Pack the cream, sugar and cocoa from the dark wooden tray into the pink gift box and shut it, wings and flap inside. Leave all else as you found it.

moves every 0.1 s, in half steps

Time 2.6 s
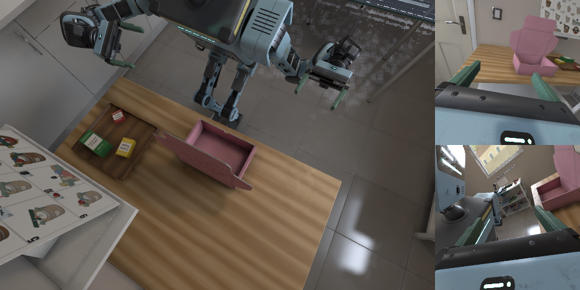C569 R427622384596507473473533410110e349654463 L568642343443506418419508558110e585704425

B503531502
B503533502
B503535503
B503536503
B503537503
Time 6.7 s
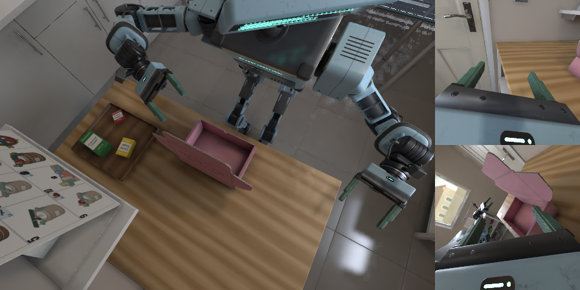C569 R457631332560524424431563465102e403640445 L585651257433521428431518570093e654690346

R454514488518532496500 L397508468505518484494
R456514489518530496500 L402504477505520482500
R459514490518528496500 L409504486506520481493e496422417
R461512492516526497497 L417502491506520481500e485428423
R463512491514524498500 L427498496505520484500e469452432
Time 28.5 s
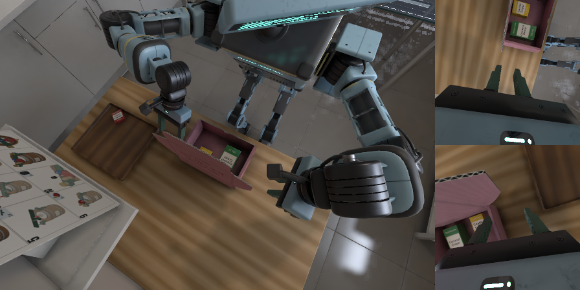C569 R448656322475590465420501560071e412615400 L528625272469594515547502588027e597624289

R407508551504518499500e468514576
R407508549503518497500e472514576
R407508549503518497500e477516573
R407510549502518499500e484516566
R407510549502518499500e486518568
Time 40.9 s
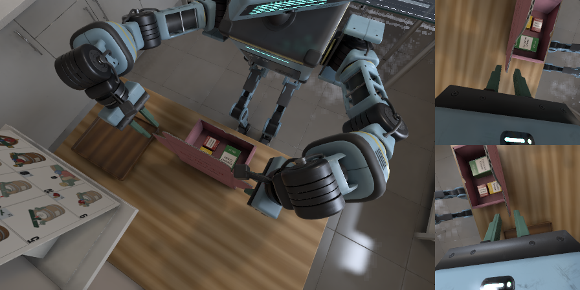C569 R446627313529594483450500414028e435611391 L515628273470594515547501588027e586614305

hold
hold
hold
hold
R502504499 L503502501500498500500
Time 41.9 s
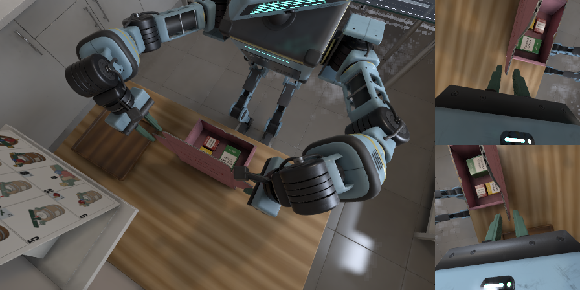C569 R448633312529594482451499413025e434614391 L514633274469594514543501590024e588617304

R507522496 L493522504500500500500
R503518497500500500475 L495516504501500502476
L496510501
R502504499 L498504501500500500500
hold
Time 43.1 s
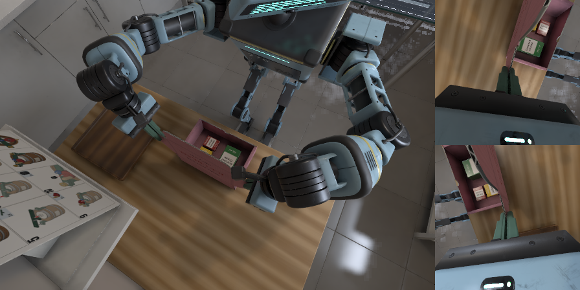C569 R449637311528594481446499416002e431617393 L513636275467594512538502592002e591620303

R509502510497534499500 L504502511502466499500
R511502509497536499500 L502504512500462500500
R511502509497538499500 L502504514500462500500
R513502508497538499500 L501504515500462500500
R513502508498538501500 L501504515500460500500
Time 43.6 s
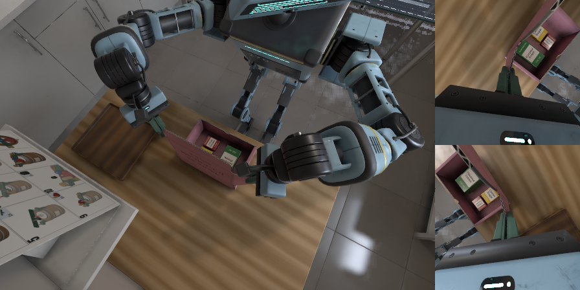C569 R452637314519594470420498441002e426617400 L514636279464593498503503600003e599621302

R513504508498538501500 L501504515500460500500
R515504508496538499500 L498504513500462500500
R515504506496538499500 L498504513500462500500
R515504506496536499500 L498506513500462500500
R515504506496536499500 L499506515501462502500
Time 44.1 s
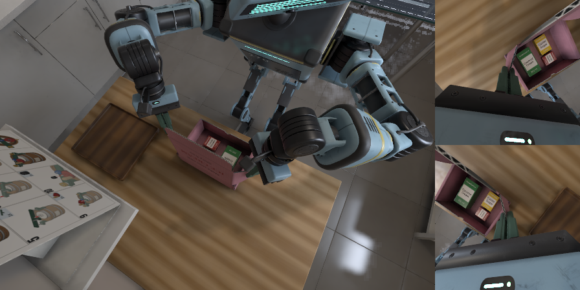C569 R455637317508592463405496470002e424616403 L514637282464592485471504596003e602619302

R516506503496538499500 L496506514499462503500
R516506503496538499500e504484501 L496506514499460503500
R516506503496538499500 L496506512499460503500
R516506503496538499500 L496508512499462504500
R515506501493536498500 L495508510499462504500
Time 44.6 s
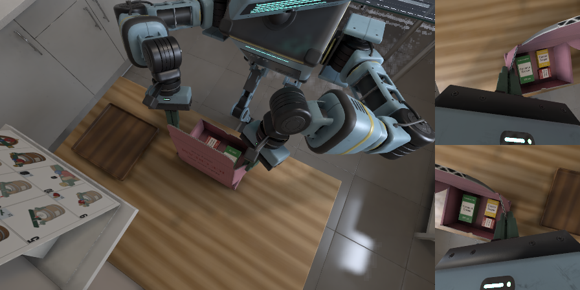C569 R460638318492590457400496509002e425612404 L513637287468590470437504578003e601617303

R515506501493536498500 L495508510497462505500
R515508499493538498500 L495508510497462505500
R515508499493538498500 L495508510498462507500
R515508499492536496500 L494508508498462507500
R515508499491536497500 L494510508496462508500
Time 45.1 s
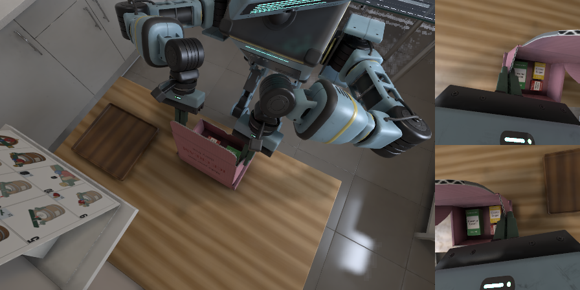C569 R464639319478586455409499542002e428610401 L511638291474586457415501552003e597615303

R516512503485532501500 L497514511491466511500
R516518510478526503500 L502518514483472514500e498498501
R514524517473514509500e491502511 L509524516478482516500e513498500
R511528520471504514500e487506517 L514528517471492516500e520506496
R509530520470498516500e484514516 L518530515469500514500
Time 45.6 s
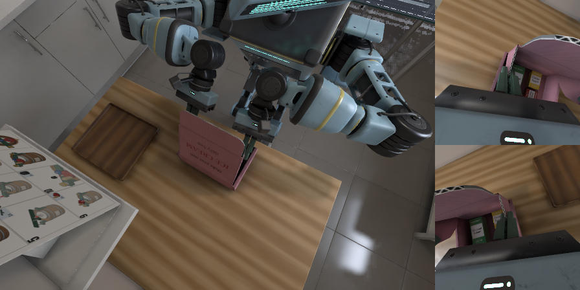C569 R468643322463572441418504557002e428609401 L511642296471572437407494536003e598615303

R506532519471496516500e483516514 L517530513468502512500
R502530518474492517500 L516528510470504510500
R501526516478490518500 L513526508473506507500
R500520513485492513500 L509518503480506502500
R499512509494496506505 L506510500487504500523
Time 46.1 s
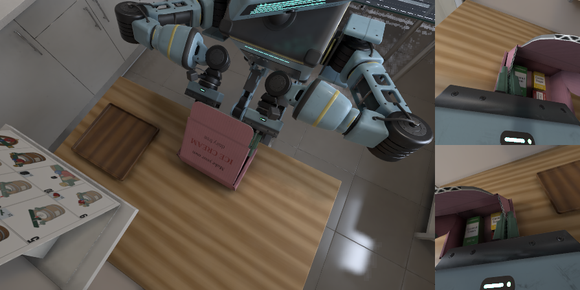C569 R470649327458550424413502550003e425614403 L515649300460550423410496544003e602620302

R497506505498498501500
R499504503499500498500 L503502497
R498502501
hold
hold
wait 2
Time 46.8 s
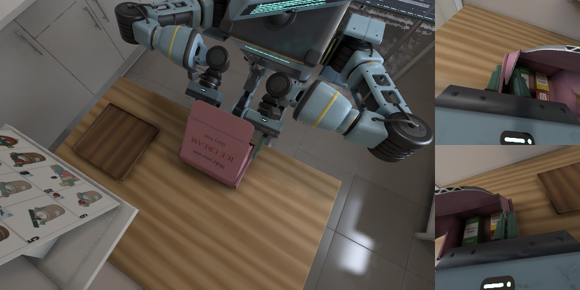C569 R470650327458548423413502549002e424614404 L515649300460549422411498545026e602620302

L505494509
L511488522
L521480533505500503500
L528476535515500506500
L528486522524502509500
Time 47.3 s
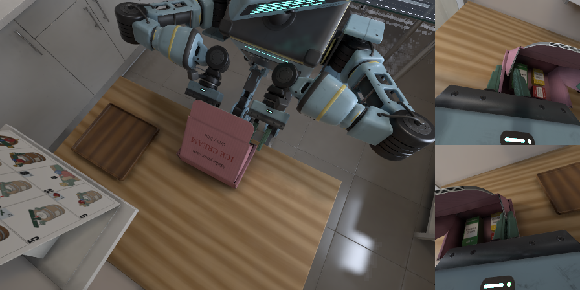C569 R470650327458548423413502549002e424614404 L519646306459551425411493544026e604618302

L523500505531504511500e558512502
L520506496533502512500e568516501
L520504496534502514500
L520502496534504514500
L520502496534504514500
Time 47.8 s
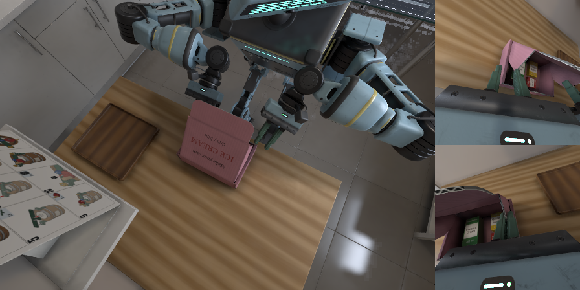C569 R470650327458548423413502549002e424614404 L525646307449566444414469541026e621623304

L518502496534502514500
L516502499534502514500
L514500498533504512500
L512496498533504512500
L508494499534504514500
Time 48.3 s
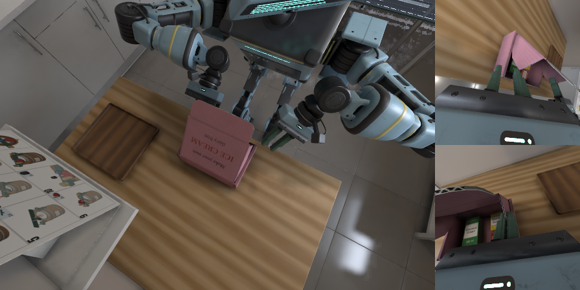C569 R470650327458548423413502549002e424614404 L530646306439572468421447530026e635629307

L504492499534502514500e536510513
L499490498534502514500
L496488501534504514500
L494488502534504514500
L492484501533504512500
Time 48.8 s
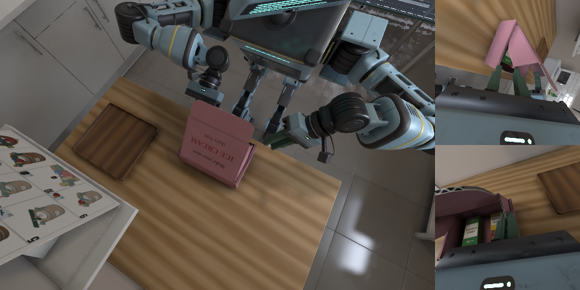C569 R470650327458548423413502549002e424614404 L530644306428569493431429512026e641633310

L489484499533502512500
L490484501534502514500
L490482501534504514500
L491482499534504514500
L491482499534502514500
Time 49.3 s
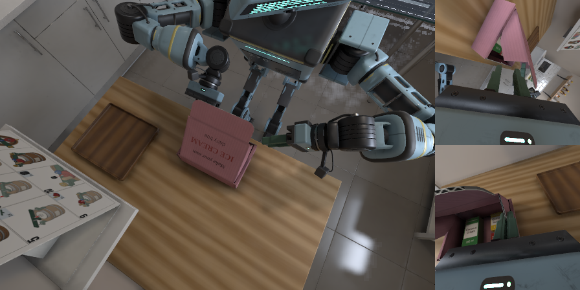C569 R470650327458548423413502549002e424614404 L527639306420557516441420490026e641637310

L491482499534502514500
L491480499534504514500
L491482499534504514500
L491482499533504512500
L491480499533504512503
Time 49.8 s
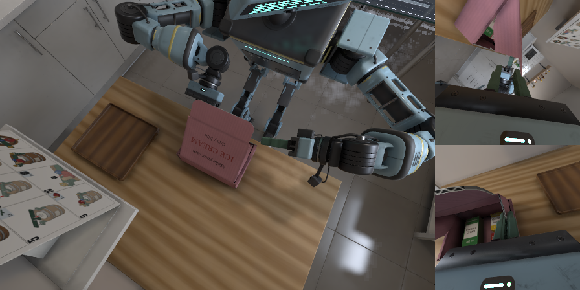C569 R470650327458548423413502549002e424614404 L525635305414540532450419468026e640642309

L493478498534502514500
L492480496534502514500e496518499
L492480496534504514500e493518498
L492480496534504514500
L494482496532502513500
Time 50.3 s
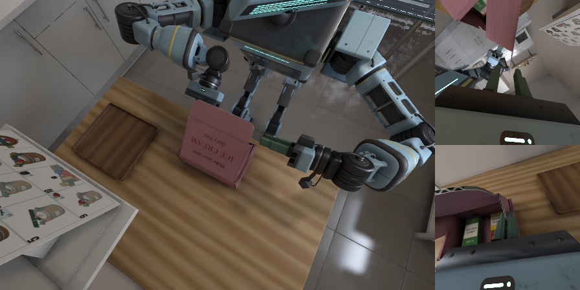C569 R470650327458548423413502549002e424614404 L523629305412514545460428443029e638648309

L496484495527502510500
L497488497520502508500
L497492499513502506500
hold
L498500501502500499500
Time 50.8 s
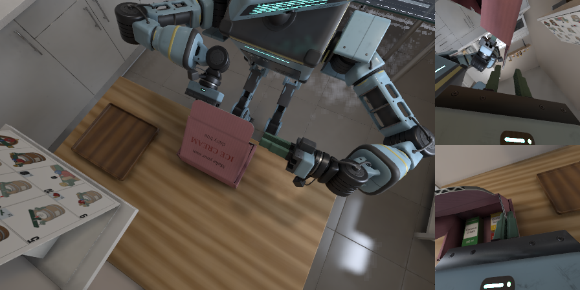C569 R470650327458548423413502549002e424614404 L522626304412500547464436432029e636652309

hold
L500500500500500500500
L500500500
L495502510498498501500
L488504521496498501497
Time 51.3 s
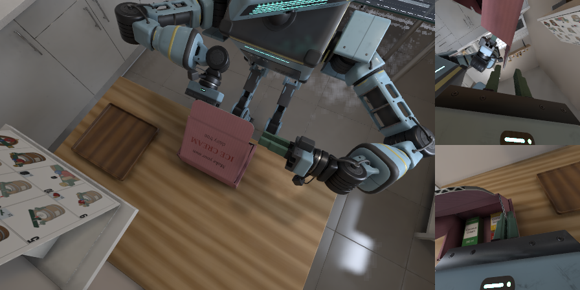C569 R470650327458548423413502549002e424614404 L522626305411500547464436432029e637652309

L476504525497498503500
L471502522
L474502517
L482500510
L488500508
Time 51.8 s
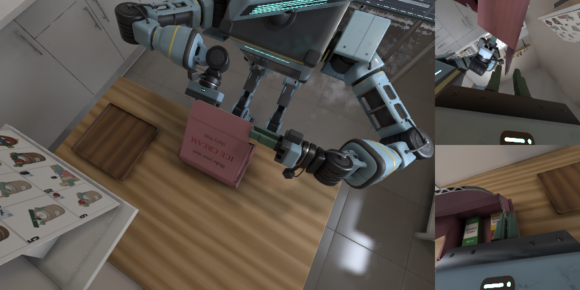C569 R470650327458548423413502549002e424614404 L516627310411500546466434433026e633652308

L493500504500500500474
L494500502
hold
L498502501
R500502500499500498505
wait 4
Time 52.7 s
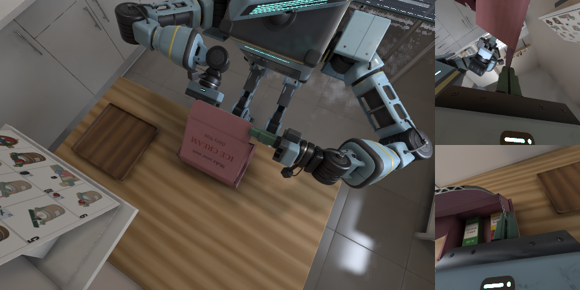C569 R470650327458548423413502549002e424614404 L515626311411500546466434433002e633652307

R500502500502500499524
hold
hold
hold
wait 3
R500498500
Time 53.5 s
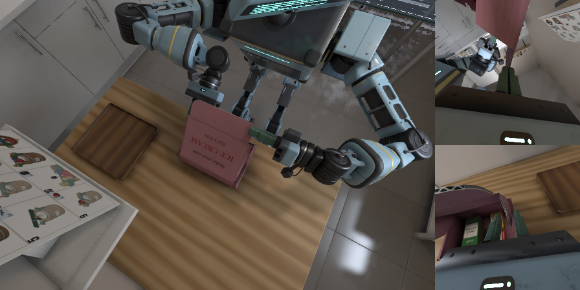C569 R470650327458549424413502549026e424614404 L515627311411500546466434433002e633652307

R502494506 L498502501498500501500
R508490516 L499504503494500502500
R508484531500498500500 L499506504487498506500
R502476546501496497500 L502510506480498511500
R479476551503490495503e469492571 L502512508475498514500
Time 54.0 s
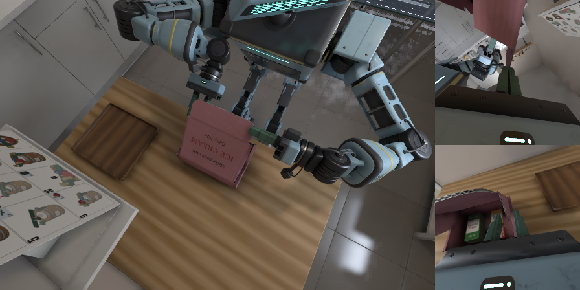C569 R471647332459549423412502548026e423613407 L515627311411500546468428438002e633654308

R448486547508484493500e451510613 L503514510470498516500
R428492530511480490510e447526635 L503516510468500517500
R425490510513474487500 L504516507468500517500
R436480485514470485511 L504516505466498519500
R450476462516470484500 L504516505466498519500
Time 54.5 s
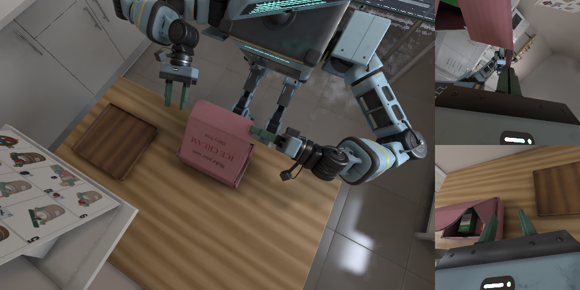C569 R454642339481560423405508529048e412618437 L516631314411500546481409464002e634658310

R459474444516468484512 L504516505466498519500
R463474438514468485500 L503516503466500519500
R474476439512468486511 L503516503466500519500
R488482439514468485500 L503516503466500519500
R511490437514468485511e514492434 L503516503466498519500
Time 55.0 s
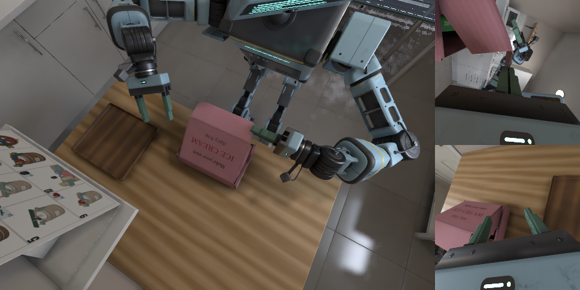C569 R446636323513571431402521503071e412619431 L517636316411500546496400494002e635663312

R540502441514470485500 L503516501468498519500
R561510442514472485510 L503516501468500519500
R574516444515472487500 L502516499468500519500
R577518447513472487509 L499516498466500519500
R577518447511474488500 L499516498466500519500
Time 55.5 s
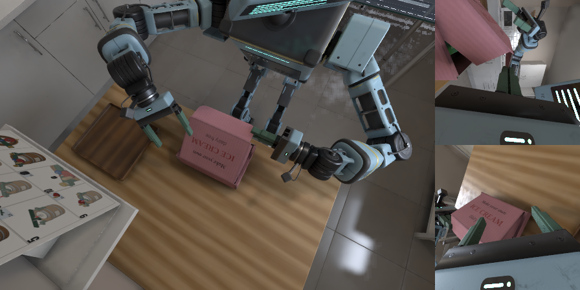C569 R460638309538575446408534482098e420619408 L517640316411500546511403521002e634669313

R575520452511476488506 L501516497468498519500
R569526461509478489500 L501516497468498519500
R557532469508484491500 L499516498468500519500
R546536479504490494500 L497514497466500519500
R537536486503494497500 L498514494466498519500
